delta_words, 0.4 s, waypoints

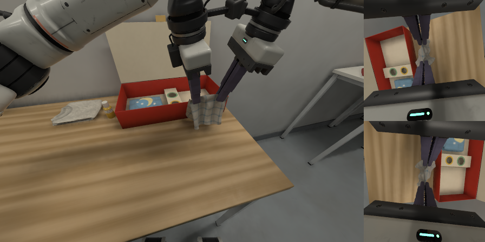R 120 200 328, -23 96 16, -11 -19 98, 3. L 42 200 317, 17 96 22, 20 19 -96, 3. Base. Head 0 43. Camera 1169, 0 68 73, 100 0 0

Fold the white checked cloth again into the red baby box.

R right 20 down 7 away 43 tipaway 0 close 3 L right 19 down 8 away 40 tipaway 2 ccw 4 close 3 B500500500
